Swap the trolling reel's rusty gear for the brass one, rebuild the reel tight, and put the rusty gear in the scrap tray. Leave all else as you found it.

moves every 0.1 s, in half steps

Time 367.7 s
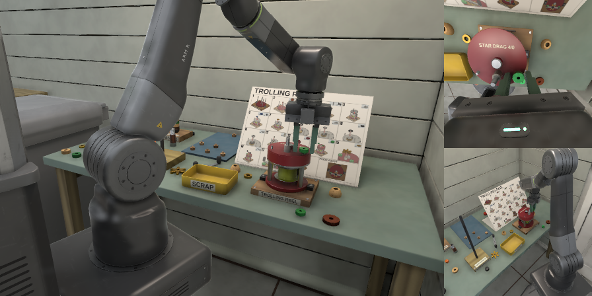C519 R556569445500600500598500482032e491455411

R499502498500388500500
R499500498500388500500
R500500500500388500500
R500502500500388500500
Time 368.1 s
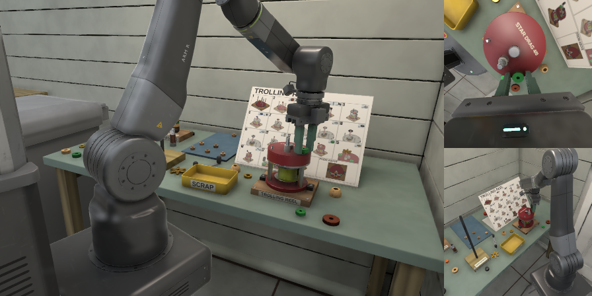C519 R556569445500600500579500562032e491455411

R500502500500388500500
R499500498500396500468
R497500499500432500500
R498502501500480500500
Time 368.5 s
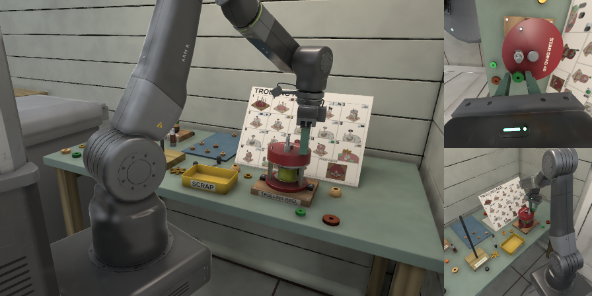C519 R556569445500600500530500595032e491455411

R500502500500540500500
R500502500502588499500
R500502500500608500500
R500502500500612500500
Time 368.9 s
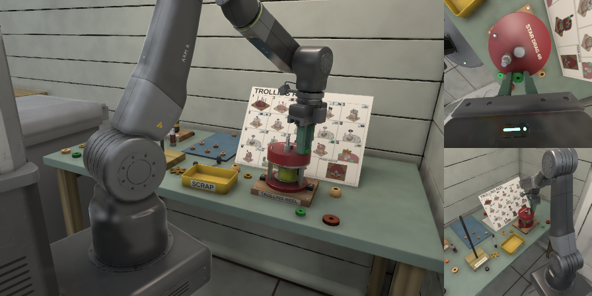C519 R556569446500600500580500560024e491455411

R499502498500614500500
R499502498500612500500
R499502498500612500500
R499502498500612500500
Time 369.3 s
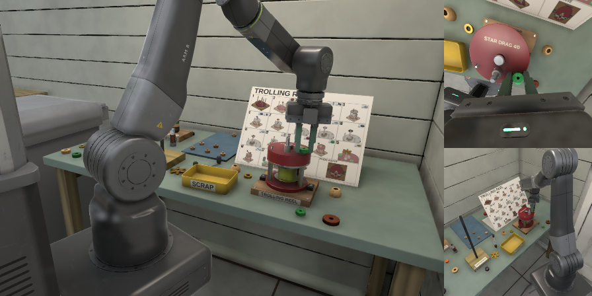C519 R556569446500600500599500490024e491455411

R499502498500612500500
R499502498500612500500
R497502499500614500500
R497502499500614500500
